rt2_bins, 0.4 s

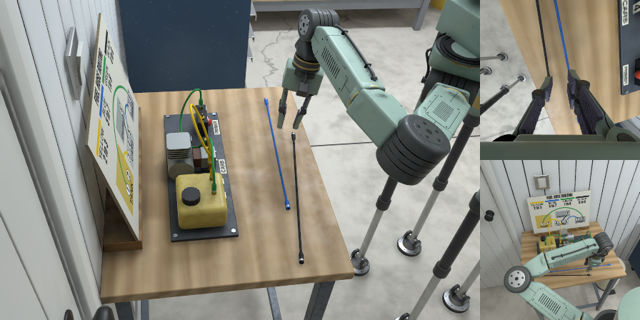R 540 -163 67, 17 3 -98, 82 -56 12, 26. Base. Camera 1091 602 845, -34 -62 -70, -90 44 5

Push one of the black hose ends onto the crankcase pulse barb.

0 117 136 118 120 154 142 199 128 128 128
